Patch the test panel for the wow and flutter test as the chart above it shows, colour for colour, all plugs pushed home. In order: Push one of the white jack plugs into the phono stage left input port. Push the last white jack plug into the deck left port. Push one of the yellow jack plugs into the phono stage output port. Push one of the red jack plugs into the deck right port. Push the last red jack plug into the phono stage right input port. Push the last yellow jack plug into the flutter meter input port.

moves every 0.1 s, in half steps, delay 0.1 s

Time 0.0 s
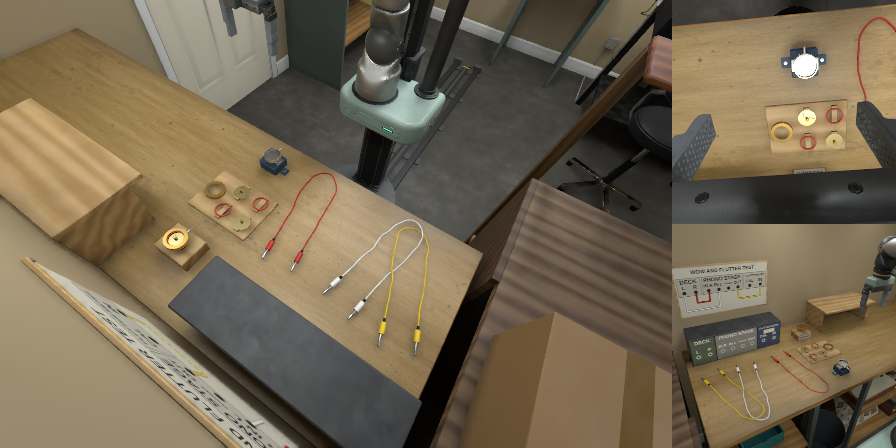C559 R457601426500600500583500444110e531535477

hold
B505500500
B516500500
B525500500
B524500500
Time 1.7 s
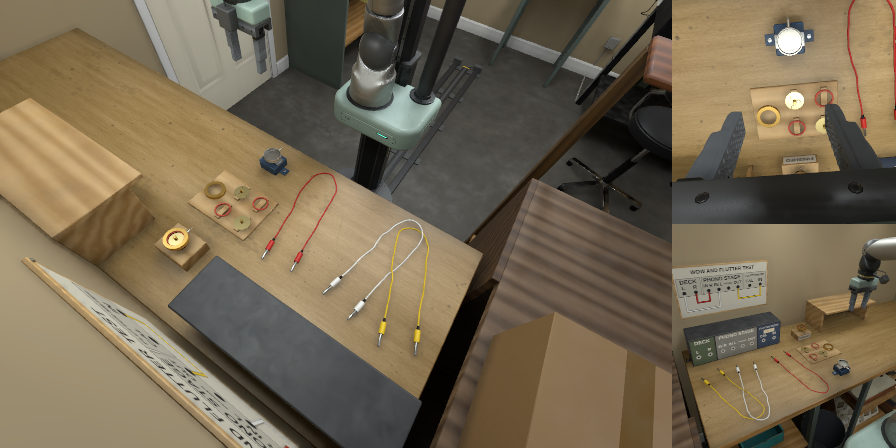C559 R460607407498600497583500444032e528535469

R556540422492502506500
R555540424493502504500
R555542424493502504500
R553542423492502506500
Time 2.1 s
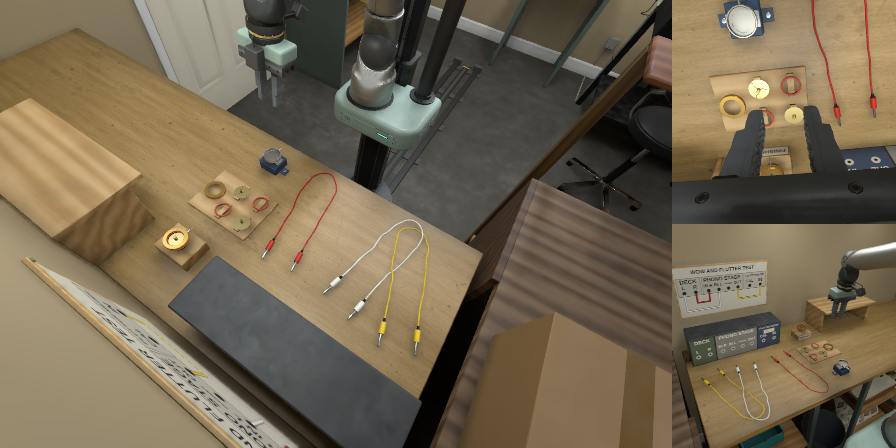C559 R472616390493599492581501442030e529535465

R553540423492502506500
R555540424493500504500
R555540424493500504500
R554542421490502506500
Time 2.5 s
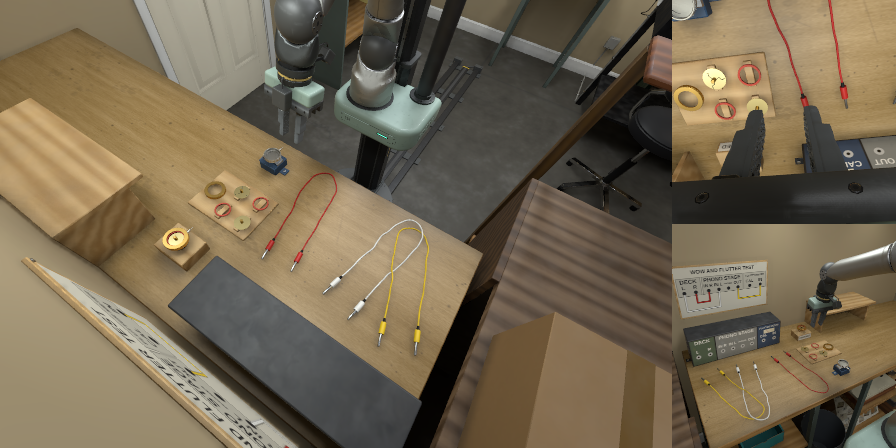C559 R484625373489599487581501441030e529537456

R554542421490502506500
R555540424492502506500
R555540424493502504500
R553540423493502504500
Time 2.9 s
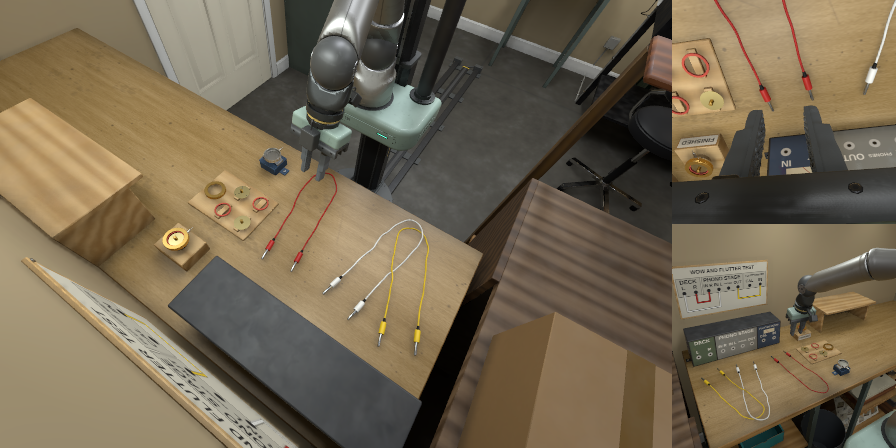C559 R496635355484597481580501440030e531541445

R553540423492502506500
R555540424492500506500
R555542424492500506500
R553542423492502506500
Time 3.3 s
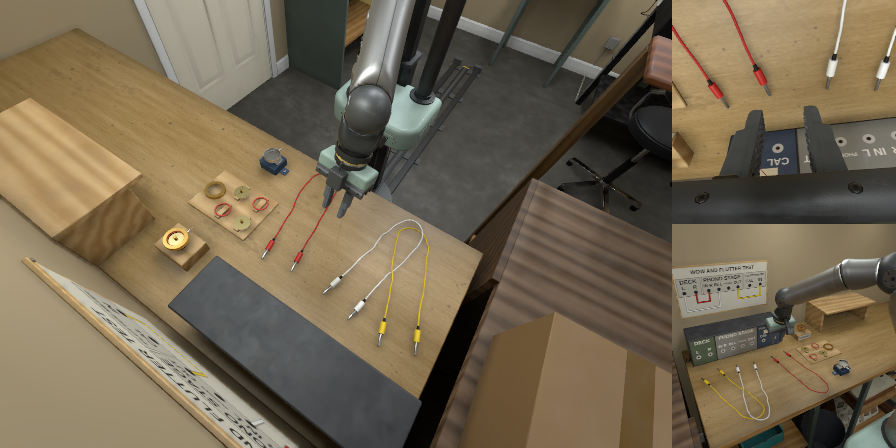C559 R508644338480595476579502439030e536548431

R555540424491502504500
R555540426491502504500
R553544425492502506500
R550554428489502510500
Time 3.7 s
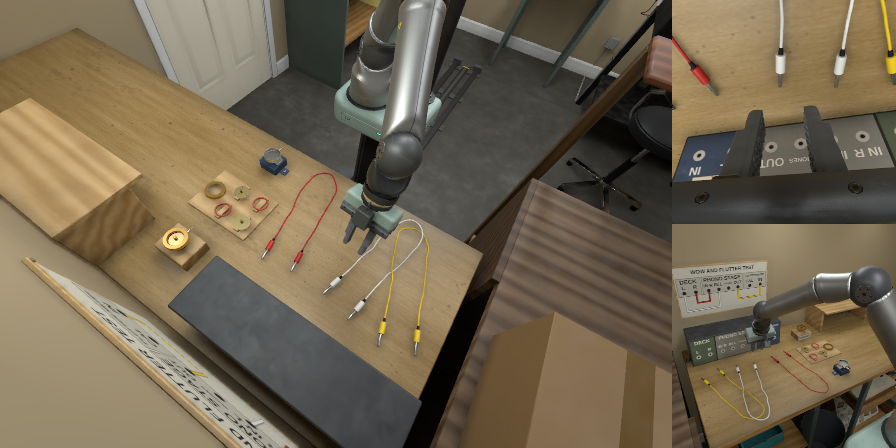C559 R520653321475593471578501437030e543558418

R542564437484504512500
R532570449480504513500
R523572461480504513500
R513556474485504510500
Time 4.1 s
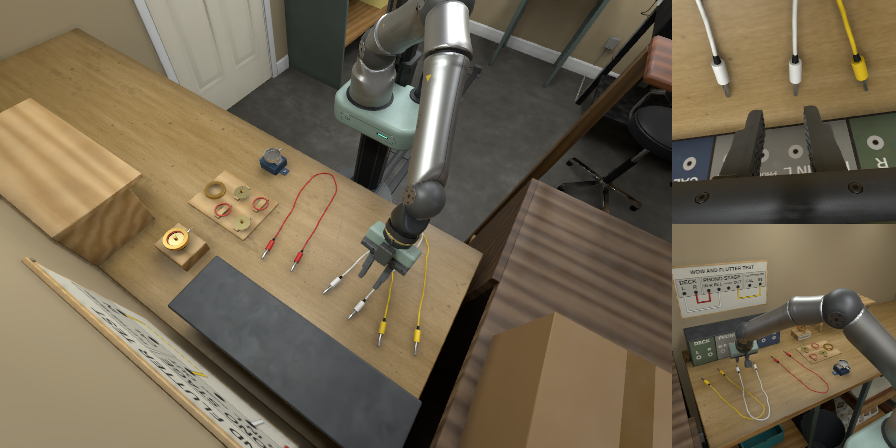C559 R528669309466585461576501435030e556570408

R508534486490502508500
R502514494
R500504500498500501500
hold
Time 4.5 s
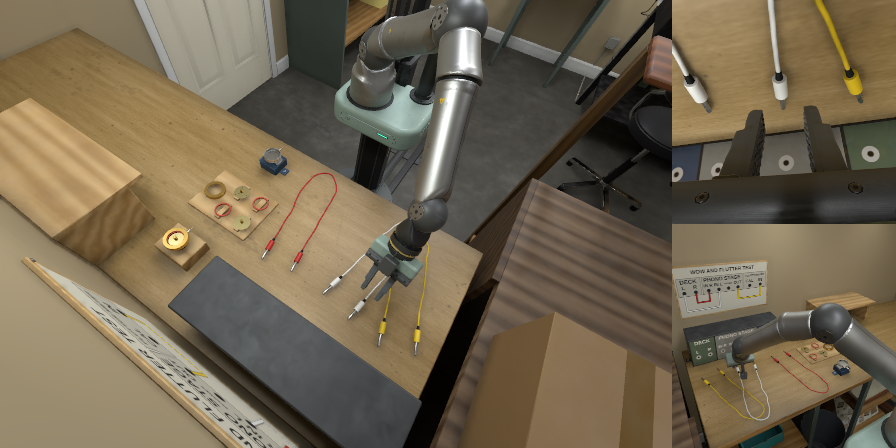C559 R529673307462582457575500434030e562575406

hold
R496508499
R493518496
R490530491
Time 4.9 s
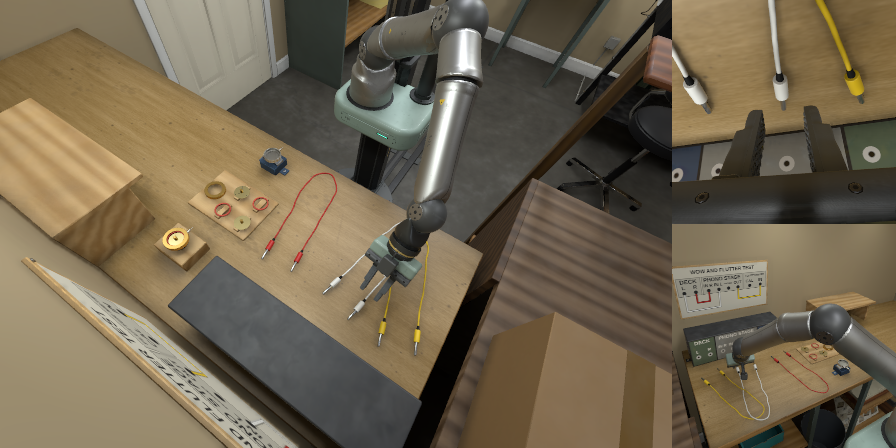C559 R528675306462582457575500434030e562576405

R489538489500502500500
R489542489
R488538491
R492526492
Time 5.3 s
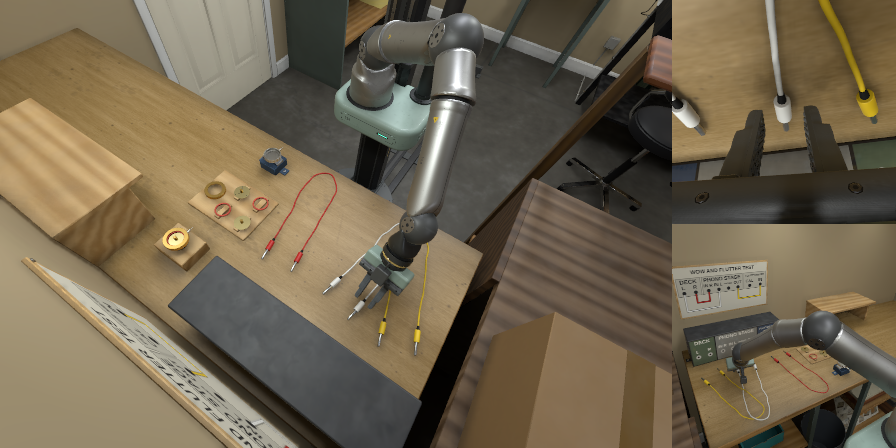C559 R525684304462582457574500433030e561582401

R495518495
hold
hold
hold
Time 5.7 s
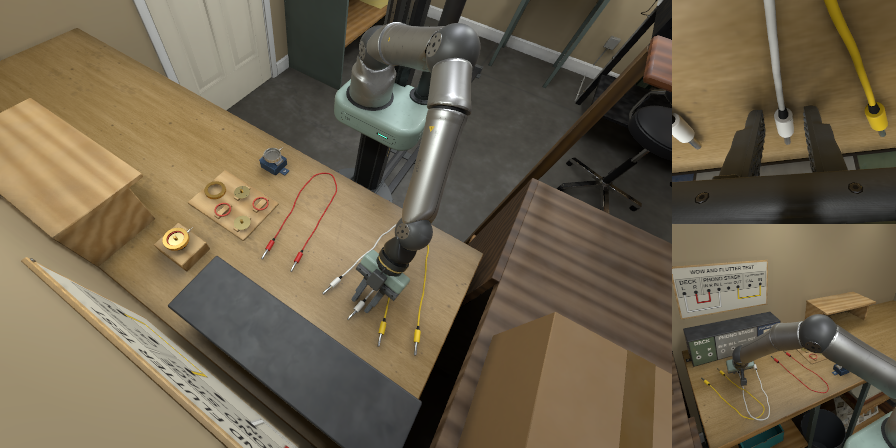C559 R525686303462582457574500433030e561584400

R500500500
R500500500500500500470
hold
hold
hold
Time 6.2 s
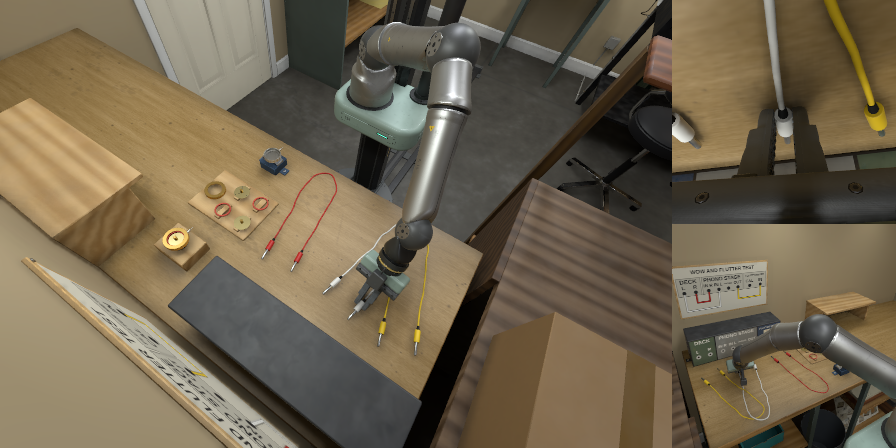C559 R525686303462582457574500433012e561584400

hold
hold
R498484499500498500500
R492464498500496500500
R483440493500490500500
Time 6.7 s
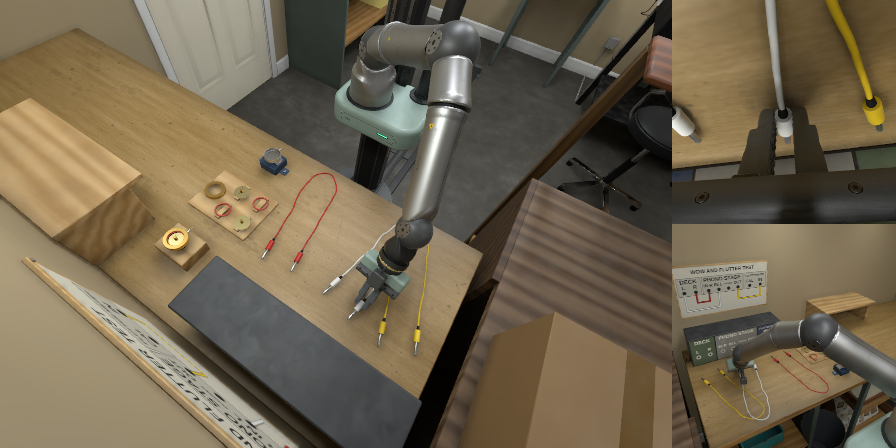C559 R524682303462582457576500434012e559582401

R472432488500486500500
R460460479500484500500
R454498471500486500500
R464514472500492500500
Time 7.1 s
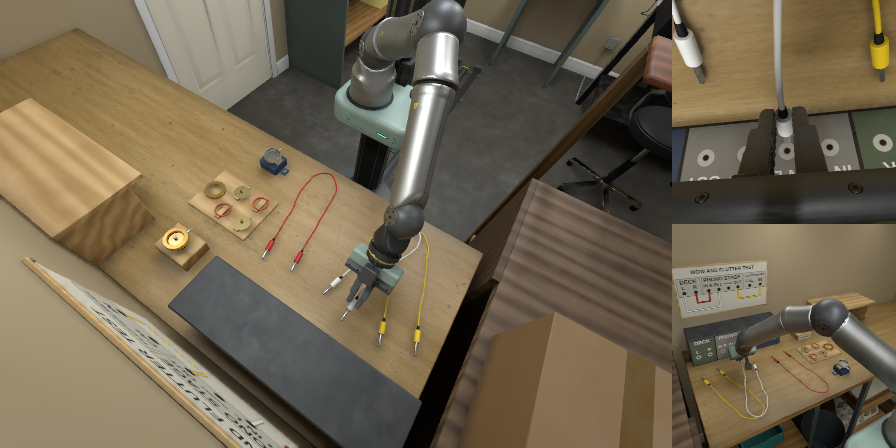C559 R516674299467582453582500443012e548577402

R480510480500496500500
R492504490
hold
R500500500
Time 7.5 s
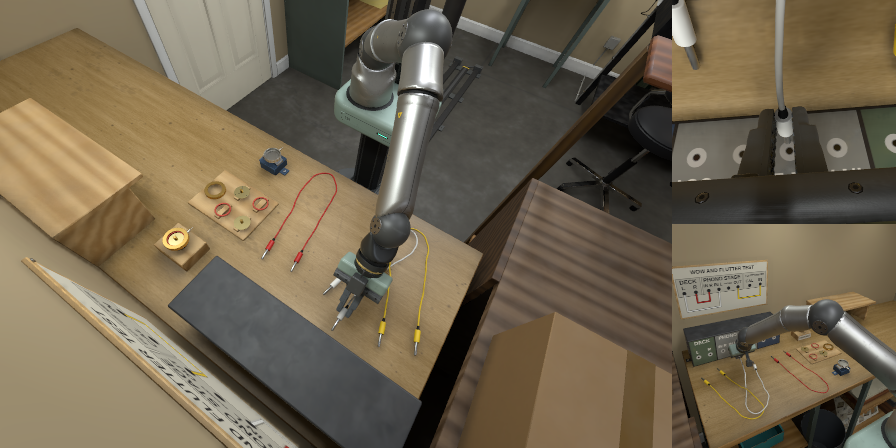C559 R513675296468582452583500445012e545580400

hold
hold
R496500493
R491500485
R488500482
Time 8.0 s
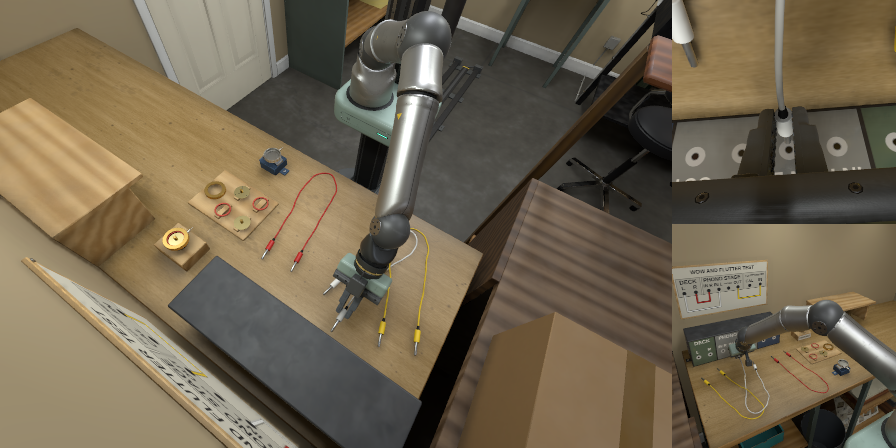C559 R512676294468582453583500444012e544581399

R489498480
R489500480
R488502482
R489498480
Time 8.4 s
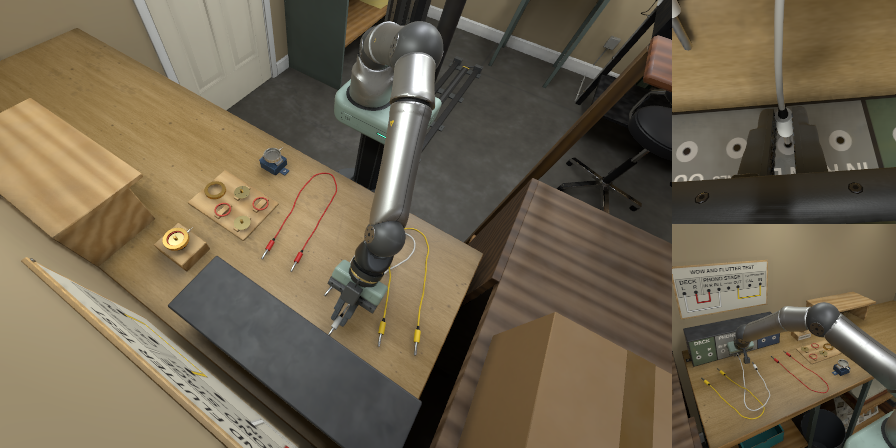C559 R510675290468582453583500445012e541584397

R489498480
R487500480
R486500482
R486500482
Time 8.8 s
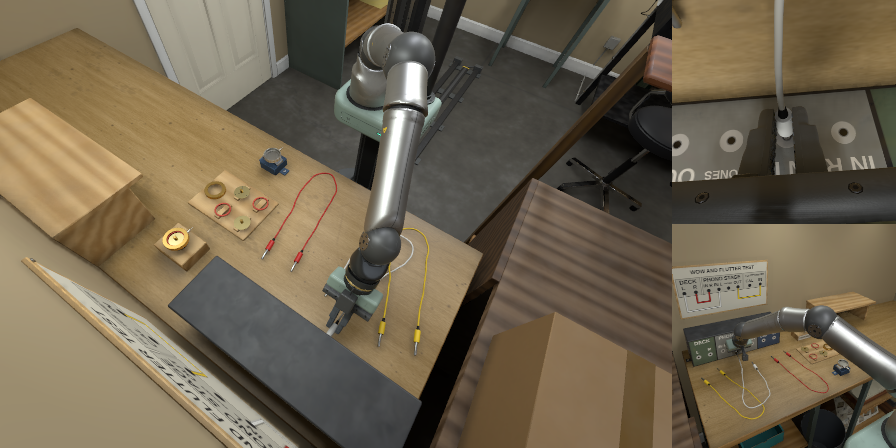C559 R507675286468582453583500445012e538588395

R488500484
R486498482
R485498479
R485498479
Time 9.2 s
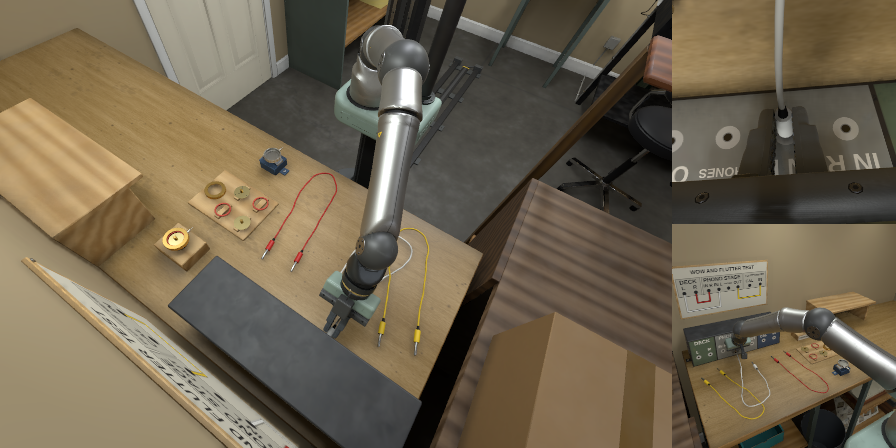C559 R506675284469583454583500445012e536591393

R485498479
hold
hold
hold
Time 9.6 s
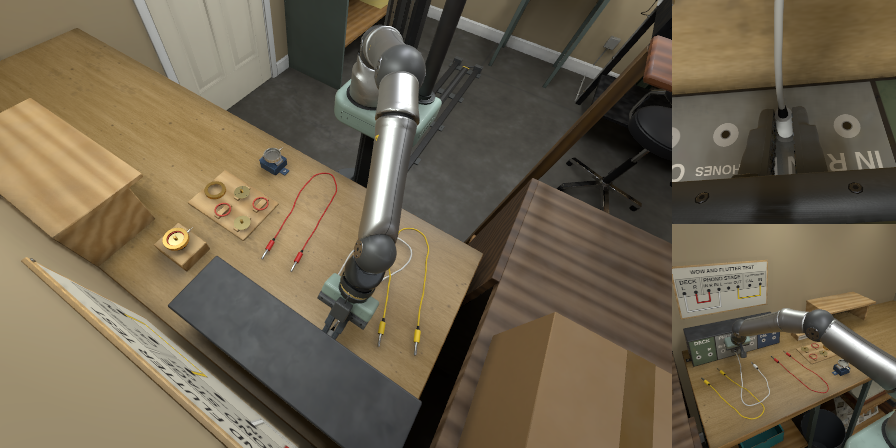C559 R505675284469583455583501444012e535592393

hold
R494500492
R500500500
R502500501
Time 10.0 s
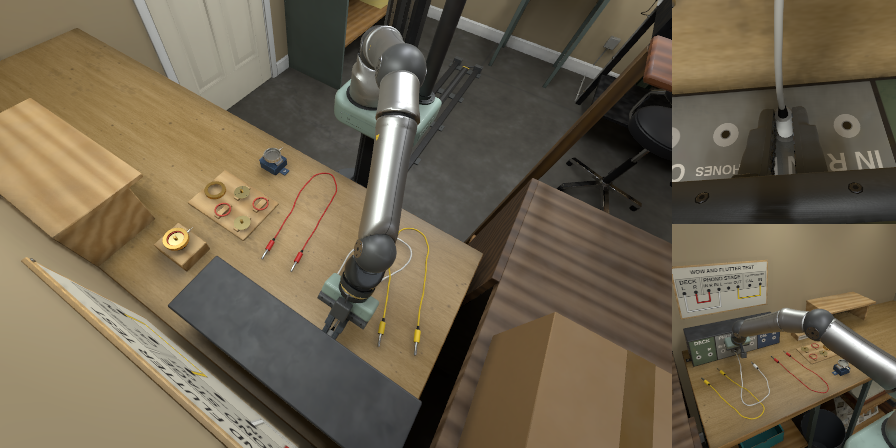C559 R505675284468582453583500445012e536591393

hold
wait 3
R503500503
hold
hold
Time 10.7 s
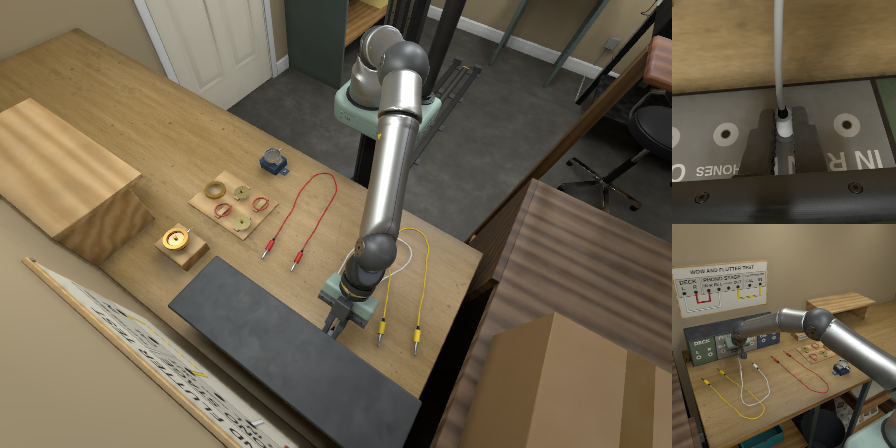C559 R505675284468582452583500445012e537591394

R500500500500500500500
hold
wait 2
R502500501500500500518
hold
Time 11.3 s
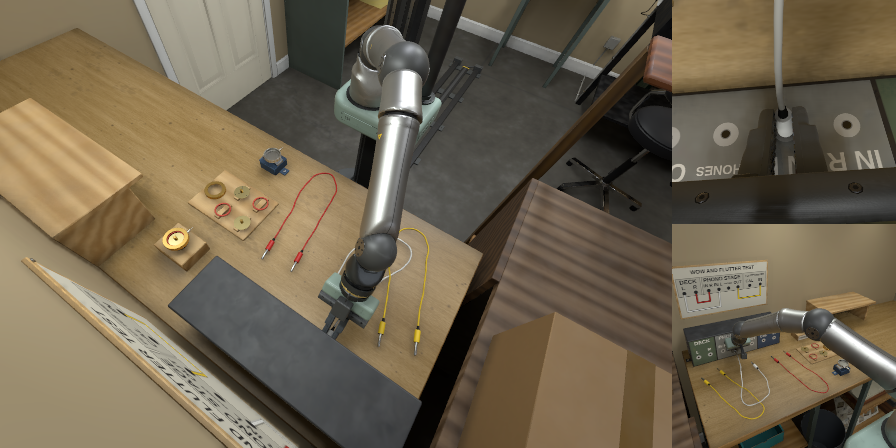C559 R505675284468582452583500444014e537591394

hold
hold
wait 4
R496500499
hold
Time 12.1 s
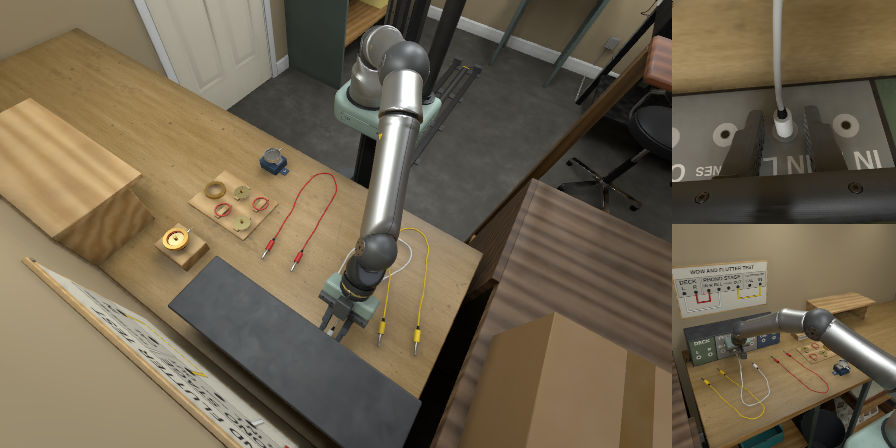C559 R505675284468582452583500444030e537591394

hold
hold
R508486508
R513474520500498500500
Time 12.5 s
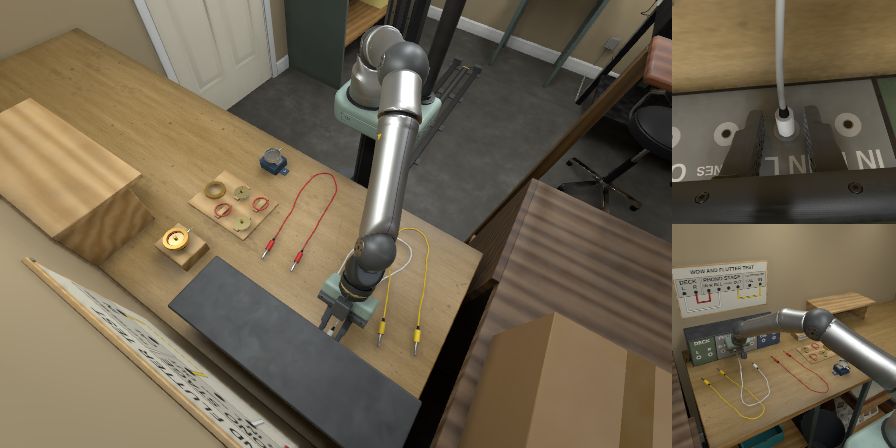C559 R506674284468582452583500444030e537589394

R516464541500496500500
R513464561500494500500
R511476575500492500500
R505492582502492499500
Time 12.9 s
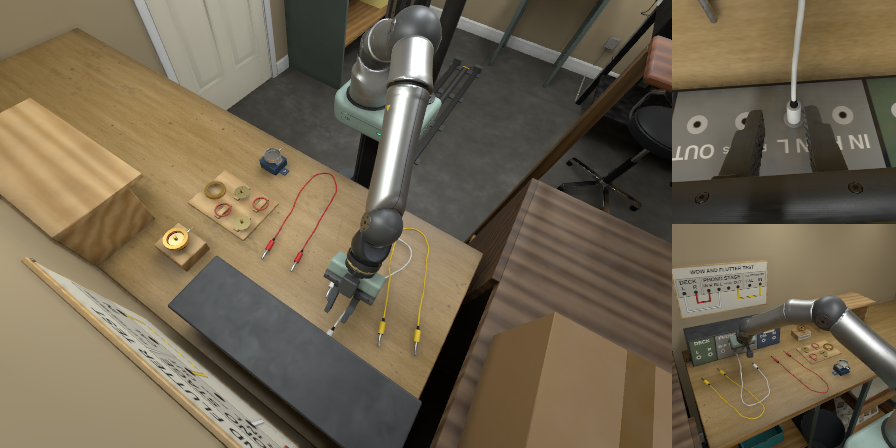C559 R509667297470581450586500448030e540574403

R501504583502492499500
R501510583500490500500
R503522575500490500500
R502530565500492500500
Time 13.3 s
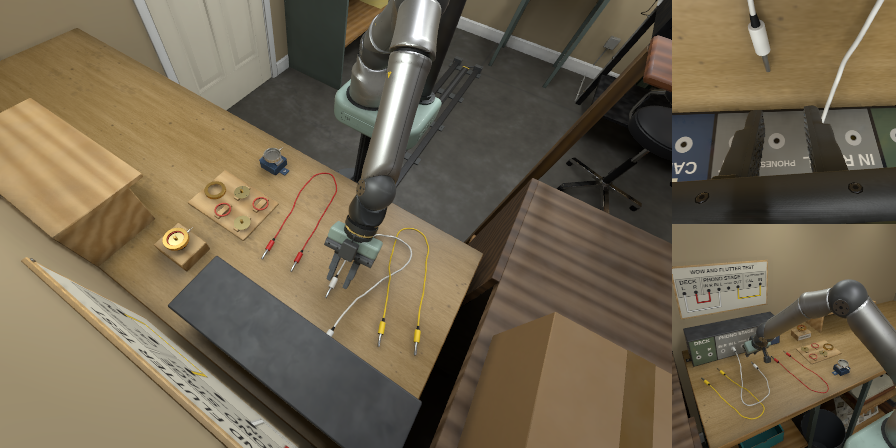C559 R510670315474582448589500455030e542563412

R501530544502494501500
R502524523
R502512509
R501504502500500500500
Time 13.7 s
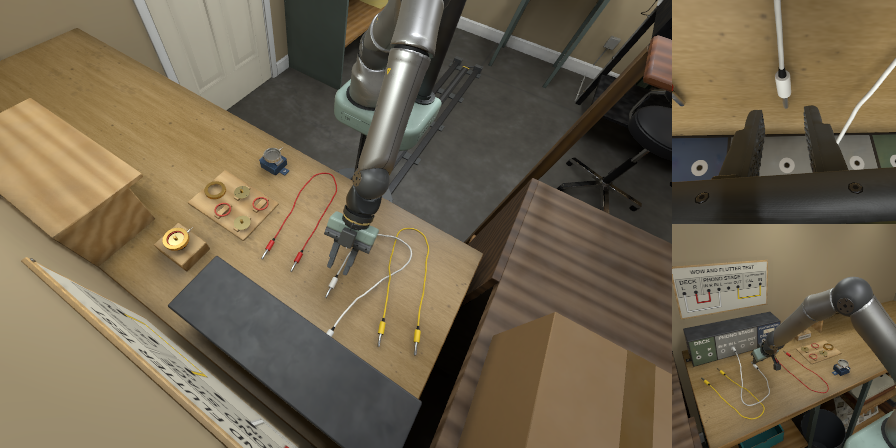C559 R510675321475582448590500457030e543562413

hold
hold
R499508498
R497516495
